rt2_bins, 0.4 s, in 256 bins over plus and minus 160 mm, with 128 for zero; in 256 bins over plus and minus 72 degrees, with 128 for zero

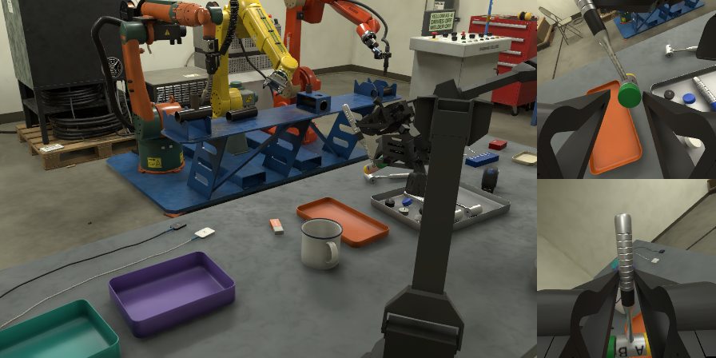R 495 2 226, 28 95 -10, 76 -29 -59, 15. L 405 23 162, 77 -23 -60, -46 -84 -28, 37. Camera -165 997 582, 64 -66 -39, -72 -70 1

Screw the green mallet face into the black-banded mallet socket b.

0 128 128 128 128 128 128 235 129 129 133 65 163 175 114
